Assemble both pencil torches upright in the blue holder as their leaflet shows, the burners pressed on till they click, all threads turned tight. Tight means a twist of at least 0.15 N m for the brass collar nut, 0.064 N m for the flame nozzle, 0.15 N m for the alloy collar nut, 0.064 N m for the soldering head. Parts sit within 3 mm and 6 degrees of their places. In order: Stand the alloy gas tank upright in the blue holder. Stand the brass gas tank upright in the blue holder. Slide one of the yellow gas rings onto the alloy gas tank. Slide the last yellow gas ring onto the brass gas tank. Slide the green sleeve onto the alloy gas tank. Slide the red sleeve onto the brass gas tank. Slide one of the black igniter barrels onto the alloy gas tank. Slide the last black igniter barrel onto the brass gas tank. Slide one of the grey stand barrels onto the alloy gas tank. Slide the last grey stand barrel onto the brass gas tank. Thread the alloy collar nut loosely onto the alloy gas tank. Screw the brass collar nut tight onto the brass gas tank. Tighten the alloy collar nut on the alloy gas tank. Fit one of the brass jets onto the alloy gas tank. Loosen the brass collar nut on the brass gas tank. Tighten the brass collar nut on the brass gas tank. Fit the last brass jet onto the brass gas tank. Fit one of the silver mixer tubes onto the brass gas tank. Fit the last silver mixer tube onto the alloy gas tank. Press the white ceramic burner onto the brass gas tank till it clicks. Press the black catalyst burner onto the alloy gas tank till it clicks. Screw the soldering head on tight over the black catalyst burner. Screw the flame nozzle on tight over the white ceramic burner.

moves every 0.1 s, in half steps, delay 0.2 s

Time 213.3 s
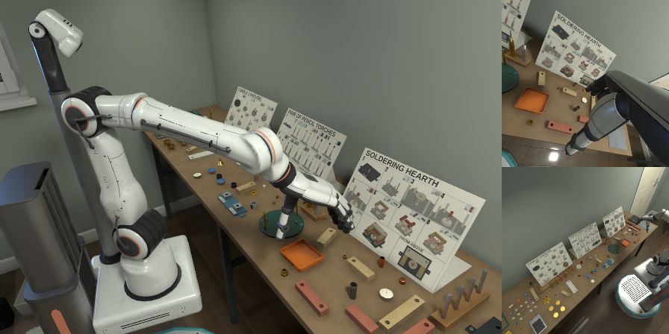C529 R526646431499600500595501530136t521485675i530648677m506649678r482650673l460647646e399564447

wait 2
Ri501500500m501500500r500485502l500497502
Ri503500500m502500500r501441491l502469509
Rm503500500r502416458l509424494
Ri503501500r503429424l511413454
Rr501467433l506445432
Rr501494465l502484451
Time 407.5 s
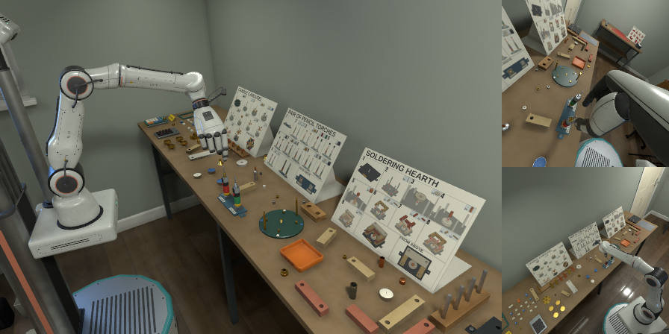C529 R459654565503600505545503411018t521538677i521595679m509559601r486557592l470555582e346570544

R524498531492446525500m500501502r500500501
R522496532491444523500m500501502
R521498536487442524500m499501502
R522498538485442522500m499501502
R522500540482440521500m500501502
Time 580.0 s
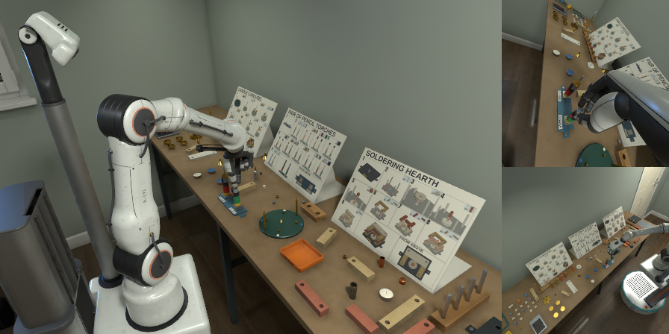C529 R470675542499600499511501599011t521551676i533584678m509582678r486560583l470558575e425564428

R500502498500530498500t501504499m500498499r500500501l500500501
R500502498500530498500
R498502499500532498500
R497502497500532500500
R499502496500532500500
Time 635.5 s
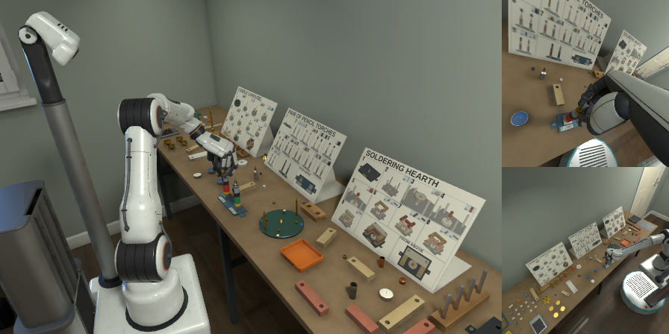C529 R458675562500600500599500484014t521547676i534588679m509576676r486560579l469559572e421576465

Rt500501501i500496500m500501502r500497514l501496512
Rt500504501i500493500m500499502r500497514
Ri500493499
Ri500492499m500495500
Rt500504499i500497499m500499500
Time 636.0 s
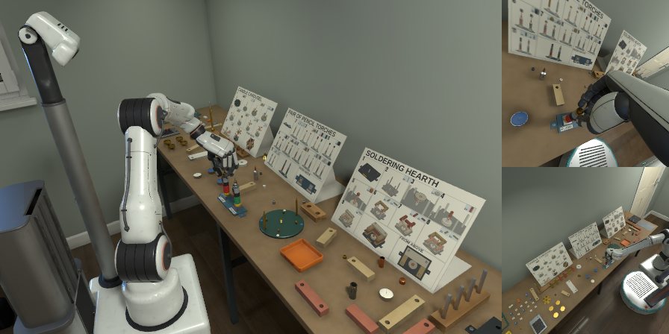C529 R459675562500600500599500484014t521546677i534585679m509579678r486557593l470555584e422576465

Rt501508498i499496499m500498499r500500499l501500499
R500500498500498500500t501510497r500501496l501501497
R500500498500486500500t501510497i499495498m500497498r500500496l501501496
R500500498500468500500t501509498i499494498m500498499r500500496
R501500498500446500500t501507498r500501496l500501497
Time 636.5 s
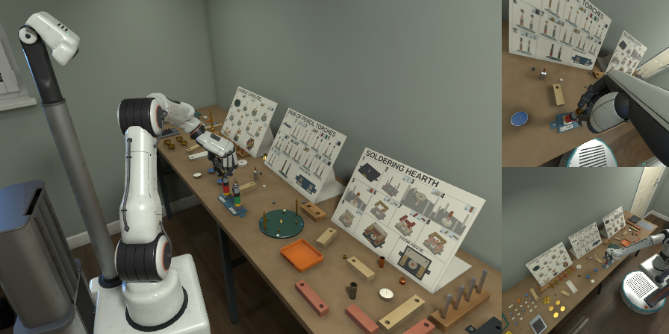C529 R459675562500600500599500486011t521548677i534584679m509577678r486557591l470556582e421576464

R502500500500426500500
R501502498502412500500
R501502498502410500500
R500502498502422500500
R500502498504438501500
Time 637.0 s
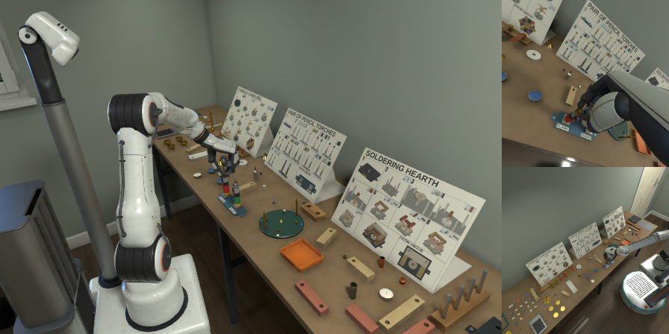C529 R459675563500600498584501555007t521551676i534583678m509575677r486558587l470557579e423568447

R501502496502448501500
R501502496502454501500
R501502498502460501500
R501502498502464501500
R501502498500466502500
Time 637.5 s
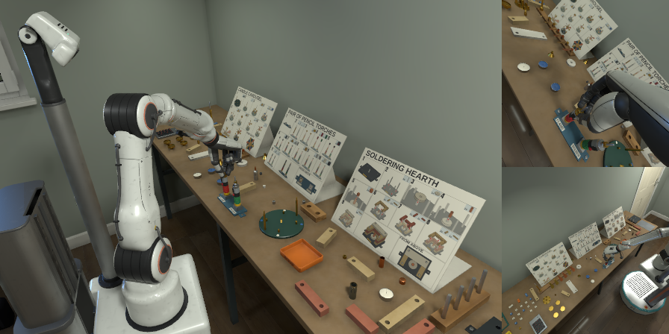C529 R459675563501600499550501587007t521551676i534583678m509575677r486558587l470557579e425566441

R501502498500466502500
R501504498500466502500
R499504496500466502500
R499502496500464502500
R500502498500462502500
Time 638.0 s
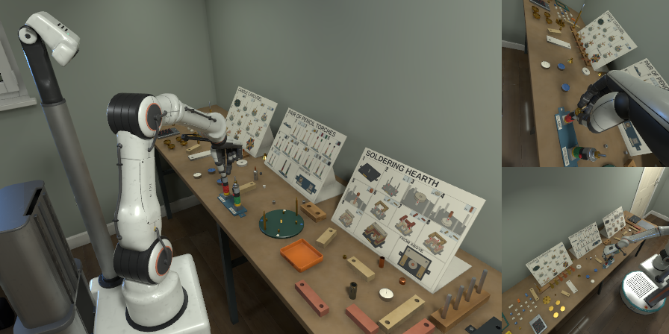C529 R459675563501600499519501598007t521551676i534583678m509575677r486558587l470557579e427566441

R500504498500462502500
R498504499500456502500
R498504499500448502500
R498504499499442502500
R498504499499434502500
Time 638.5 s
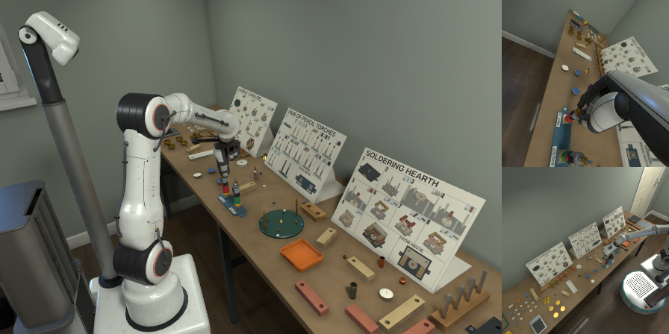C529 R458675563501600500480500598007t521551676i534583678m509575677r486558587l470557579e431568444

R498504499499426502500
R498504499499434502500
R500504498499452502500
R499504496499474502500
R499504496497490503500
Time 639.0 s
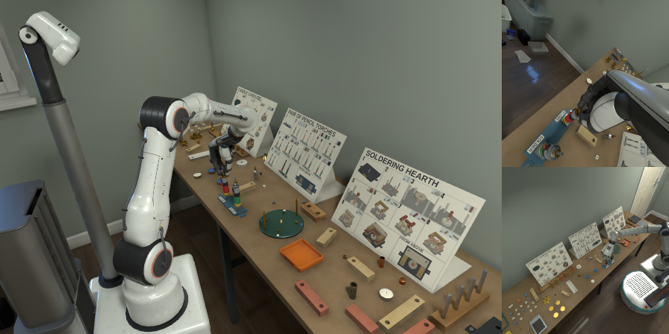C529 R458675564501600501426500567006t521551676i534583678m509575677r486558587l470557579e441575458

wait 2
Rt500504499r500501499l500500499
Rt500502500i499497499r500500499
Rt500499500i500501500r500499500l500500501
Rm500501500r500500501l500500501
Rt500498500i500502500m500503500
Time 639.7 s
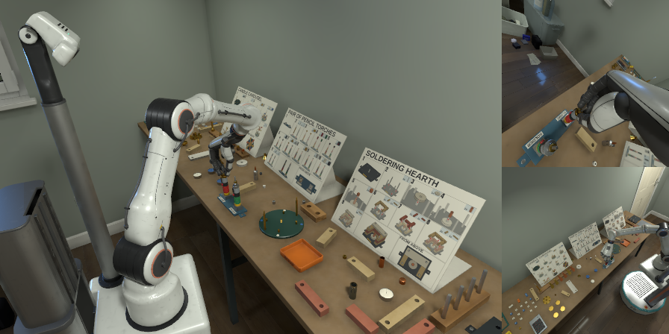C529 R458675564500600500423500563008t521550676i534583678m509575677r486558586l469557578e442577460

Rt500498500i500502500m500504500
Rt500496500i500504500m500505500
Rt501489500i500510500m500516501r500499502l501499502
Rt501486500i500512499m500516501r500500503l500500502
Rt501490500i500507500r500500503l500500502
Rt500498500i500501500r500500503l500500502
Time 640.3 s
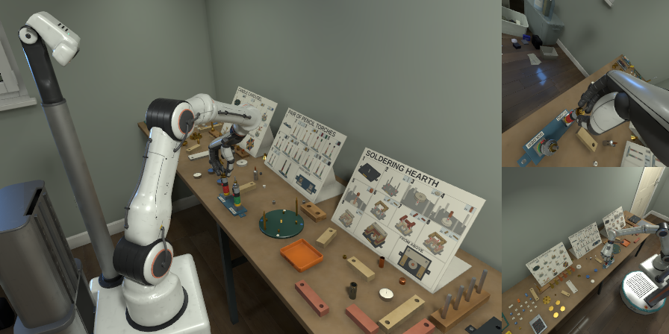C529 R458675564500600499423500563025t521542676i534591678m509586677r486558588l469557580e442577460

Rt500503501r500500503l501500502
hold
Rr500499502l501499502
hold
hold
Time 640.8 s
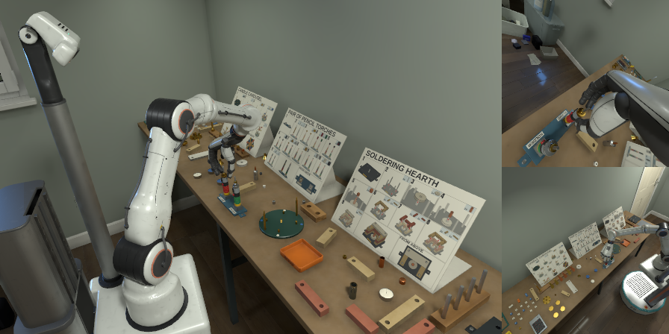C529 R458675563500600499423500563035t522538677i534594678m509594677r486558592l470557583e442577460

hold
hold
hold
hold
R500498498502514500500t500499499i500501500m500501500
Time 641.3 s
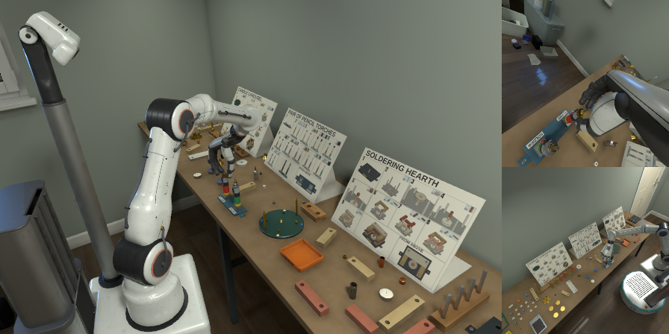C529 R458675563500600499423500563035t522539677i534594678m509594677r486557594l470556584e442577460

R500498498502528500500
R499496496500542500500
R501496496500550500500
R501496496502544500500
R500500498501530498500
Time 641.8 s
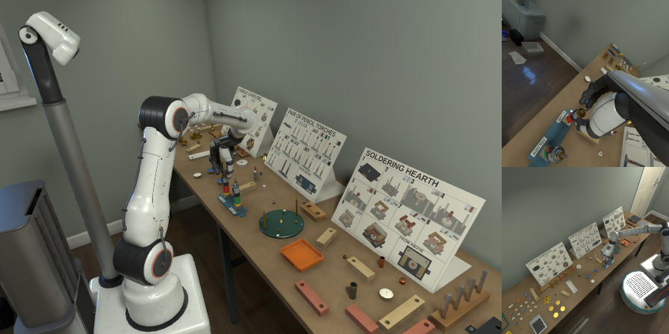C529 R458675563499600499444501583036t522538676i534595678m509595677r486557594l470556584e438573453

R500512498501514498500
R500524498
R500532498
R500536498
R501532498
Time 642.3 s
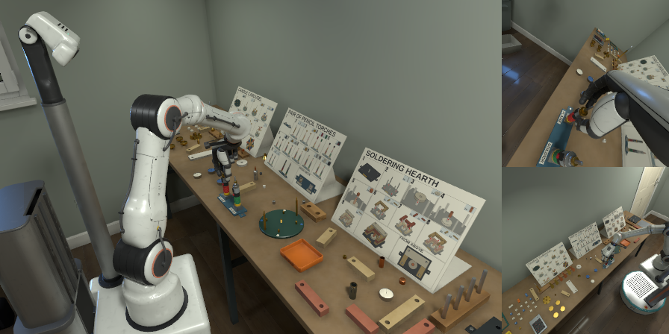C529 R458680563500600499457501590036t522538676i534595678m509595677r486557594l470556584e436571452

R500524498
R500512498
hold
hold
hold
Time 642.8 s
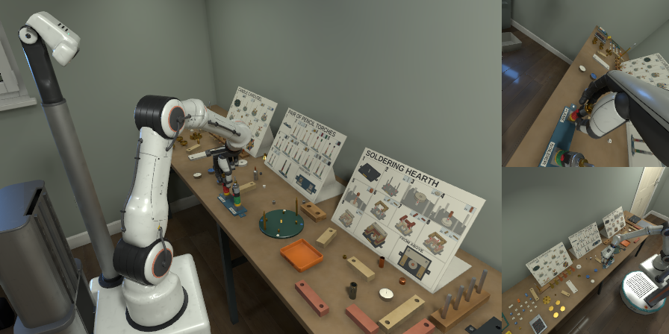C529 R458686563500600500456500590036t522538676i534595678m509595677r486557594l470556584e437573454

Rt500503500i500496500m500496500
hold
Ri500496500m500496500
Rt499503500i500496500m500496500
Ri500496500m500496500
Ri500496500m500496500
Rt500503500i500495500m500496500
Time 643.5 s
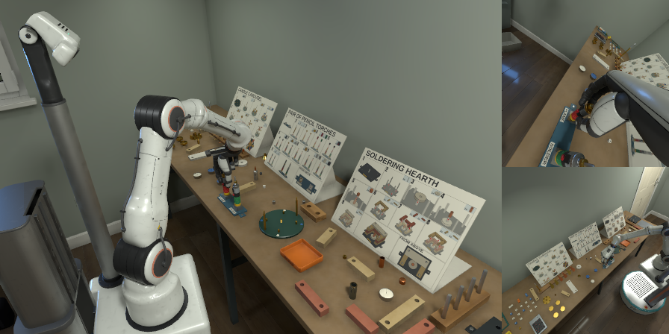C529 R458686563500600500456500590028t522541676i534590678m509590678r486557594l470556584e437573454

Ri500495500m500496500
Rt500503500i500495500m500496500
Rt500498500i499500500m500496500
Ri500501500m500496500
Rt500503500i500498500m500500499
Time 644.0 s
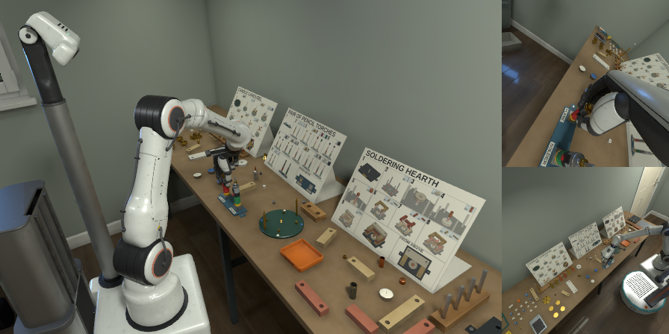C529 R458686563500600500456500590019t521544676i534584678m509584678r486557594l470556584e437573454

Rt501506499i500496499r500501497l500500497
Ri499497499r500500496l500500496
Rt500504499i499497499m500499500r500500496
Rm500498500r499500496l500501497
Rr499501497
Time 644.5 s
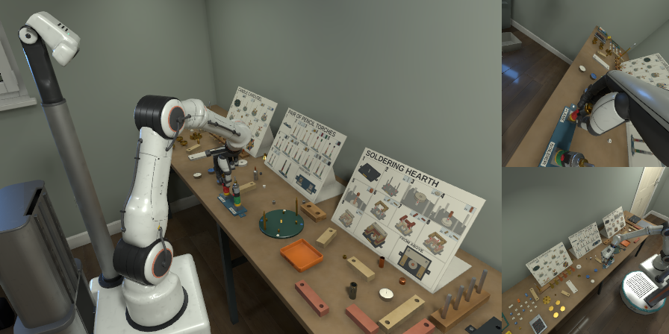C529 R458686563500600500456500590018t521545676i534583678m509584677r486557591l470556582e437573454

hold
R499498496500506500500
R499498496500518500500
R500498498502522500500
R500498498502522500500r500501498l501500499
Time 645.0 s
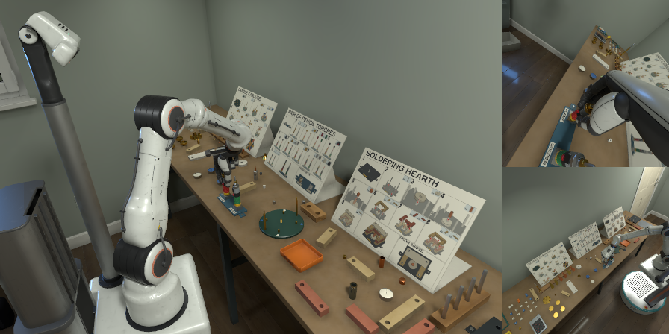C529 R458686563500600499460501591018t521545676i534583678m509583678r486558587l469557579e436572453

R500498498500514500500t501504499m500498499l501501498
R499498496500506500500r500501497
hold
Rl500500499
hold
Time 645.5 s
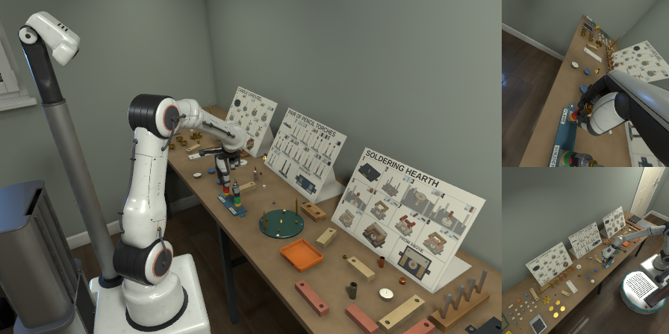C529 R458686563500600500473500596017t521545676i534583678m509583677r486559585l470558577e435571451

Rt500502500i500498500m500499500
Rt500501500i500499500m500499500
Rt500499500i500501500m500501500l500500501
R500498498t500498500i500502500m500502500
Rt500498500i500503500m500503500
Rt500497500i500503500m500503500l501500500
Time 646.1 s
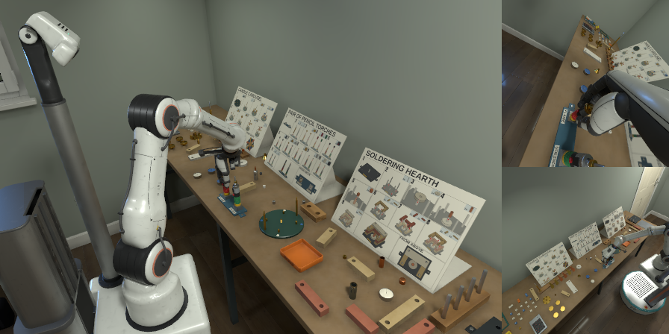C529 R458686563500600500473500596020t521543676i534584679m509584678r486559584l469558577e435571450

Rt500493500i500510500m500509500r500500503l501500502
Rt500495500r500497504
Rt501498500m500507500r500497505
Rr500498504l500500502
Rr500500503l500500502
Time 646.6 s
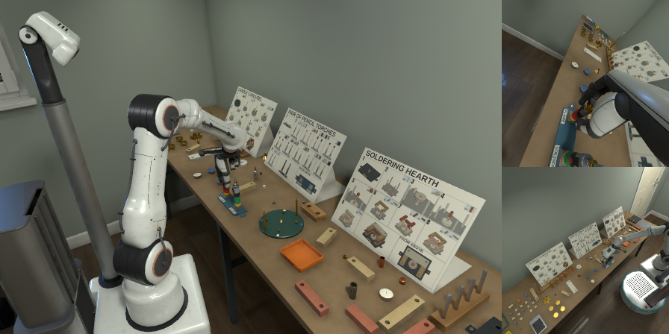C529 R458686563500600500473500596036t521537676i534594679m509593678r486557587l469558579e435571450

Rr500500503l500500502
Rr500501502l500500502
Rr500501502
Rr500501502l500499502
Rl501499501
Rl501499501
R500492498l501499501
R500478498
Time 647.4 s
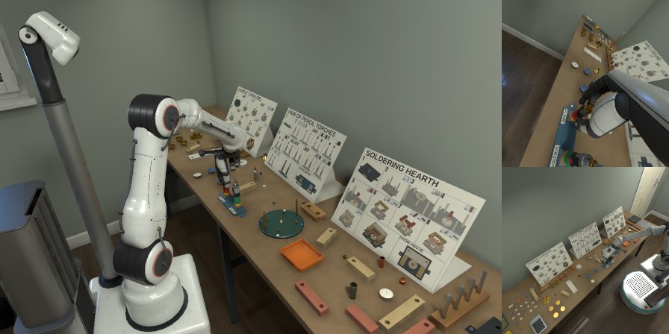C529 R458686563500600500473500596036t522538676i534595679m509595678r486557594l469557583e435571450

R500466498l500499501
R500460498
R500460498
R500466498
R500476498
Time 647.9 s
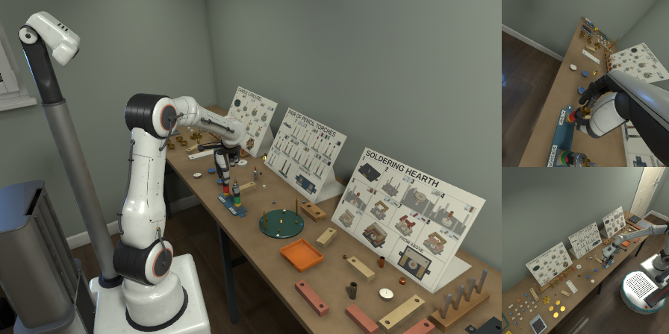C529 R458679563500600500473500596036t522538676i534595679m509595678r486557594l469555584e433569447

hold
hold
hold
R501498498500512500500
R501498498502524500500
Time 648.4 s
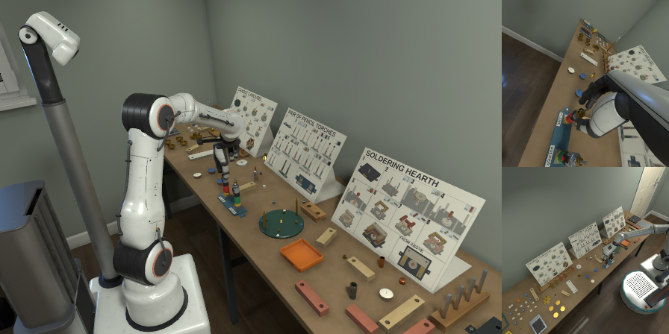C529 R458675563500600500473500596036t522538676i534595679m509595678r486557594l469555584e433569446

R499498496502526500500
R499498496500522500500
R500496498500512500500
R500498498500504498500
hold
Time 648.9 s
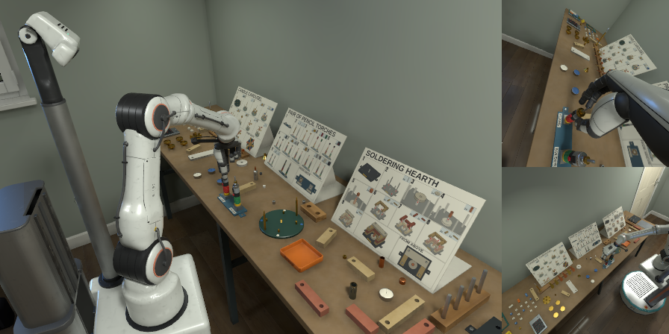C529 R458675563499600500491500600036t522538676i534595679m509595678r486557594l469555584e430567443

hold
hold
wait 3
R500500498
R500512498
R500524498
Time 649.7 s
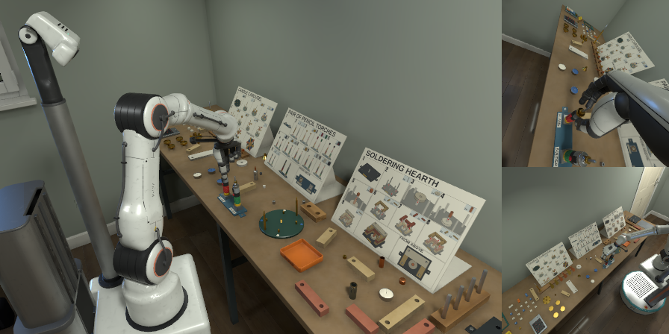C529 R458675563500600500492500600036t522538676i534595679m509595678r486557594l469555584e430567443

R501528498
R500522498
R500512498
R500502498
hold
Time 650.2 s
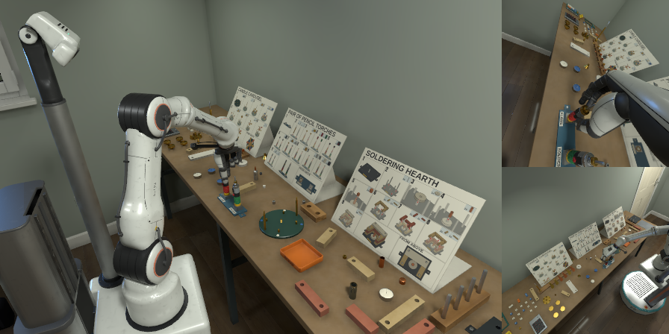C529 R458681563500600500492500600036t522538676i534595679m509595678r486557594l469555584e431568445

hold
Rt500504500i500493499m500495500
hold
Rt500504500i500493499
Rt500504500i500495500m500495500
hold
Rt500503500i500496500m500495500
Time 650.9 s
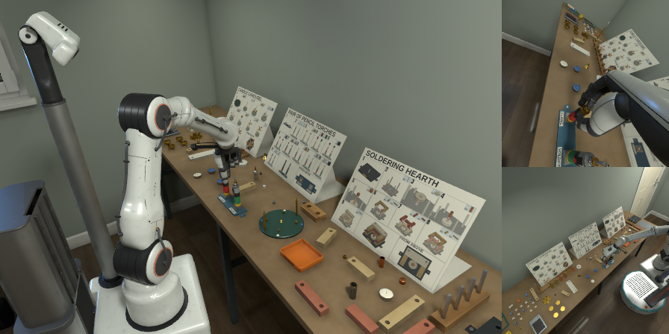C529 R458681563500600500492500600027t522542676i534589678m509591678r486557594l469555584e431568446

Rt499504500i500495500m500495500
Ri499500500m500495500
Rt500499500m500495500
Rt501503499i499498499m500499499r500500499l501500500
Rt501505499i500496499r500501496l501501497
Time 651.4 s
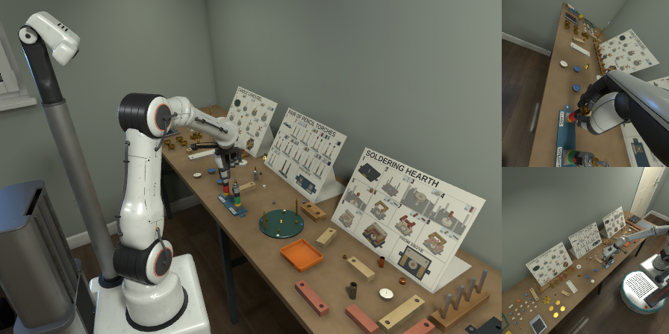C529 R458681563500600500492500600018t521545677i534585678m509584678r486557594l469555584e431568446

Rr500500496l501501496
Rt500505499r500500496
Rr500501496l500500497
hold
hold
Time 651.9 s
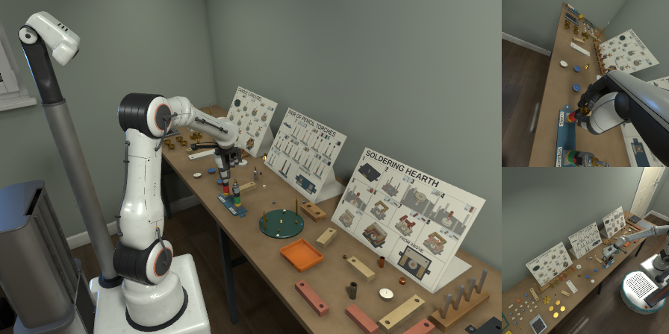C529 R458681563500600500492500600018t522545677i534584678m509584678r486557590l470556581e431568446

R500498498500494500500
R500498498500480500500
R500498498502472500500
R500498498502472500500m500498499r499501499l500501499
R500498498500480502500t501505499r499501498l500501498
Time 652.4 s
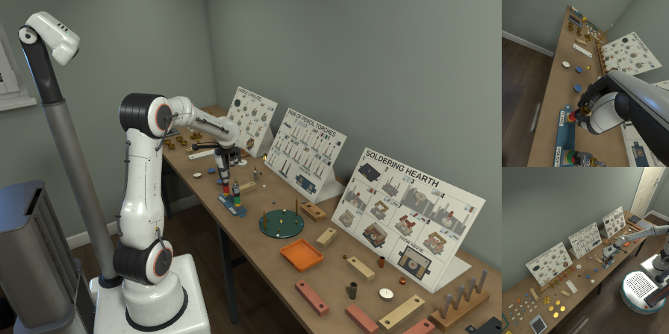C529 R458681563500600500485500599018t521545677i534584678m509584678r486558587l470556579e432569446

R500498500500490502500i499496499r500501498
Rr500500498
R500498498l501500499
hold
Rt500503500i500498500m500499500
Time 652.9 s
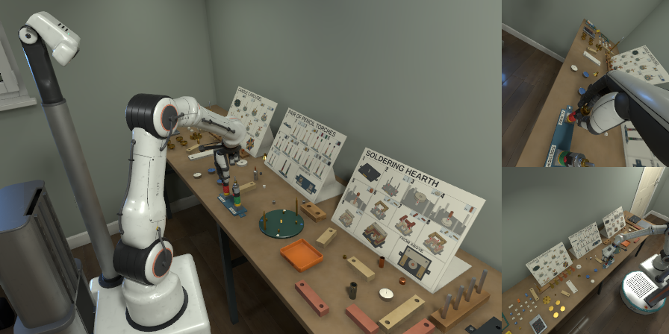C529 R458681563500600501470499595017t522545677i534584678m509584678r486559585l469557577e434570449

Rt500501500i500499500m500499500l500500501
Rt500499500i500501500m500501500
Rt500498500i500502500m500502500
Rt500498500i500503500m500503500
Rt500497500i500503500m500503500
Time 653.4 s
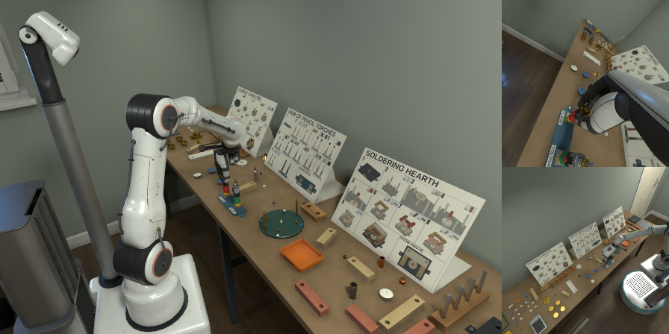C529 R458681563500600501470499595019t521544677i534585678m509585678r486559584l469557577e434570449

Rt500493500i500509500m500508500r500500503l500500502
Rt500495500m500508500l501498504
Rl501498505
Rr500500503l501498504
Rr500500503l501500503
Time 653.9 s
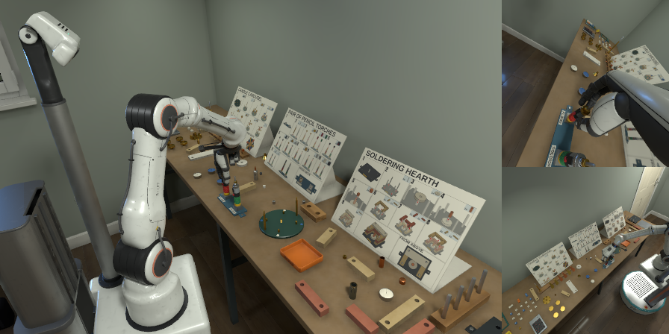C529 R458681563500600501470499595035t521538677i534594678m509594678r486559587l469556580e434570449

Rr500500503l501500502
Rr500500503l501500502
hold
Rr500499502
hold
Rr500499502
